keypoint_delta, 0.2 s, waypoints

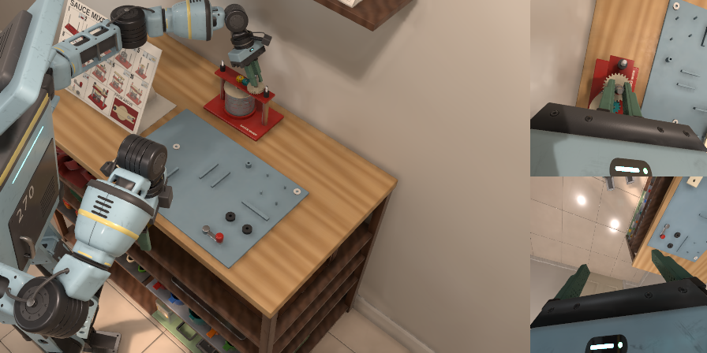R -183 1053 734, 0 100 0, 15 -1 99, 110. L 34 1272 1437, 33 91 -27, -64 0 -77, 15. Base. Camera 1450, 4 77 63, 100 -5 0

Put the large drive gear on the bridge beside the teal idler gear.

R500500500 L500502500504500505496500495 B500500500
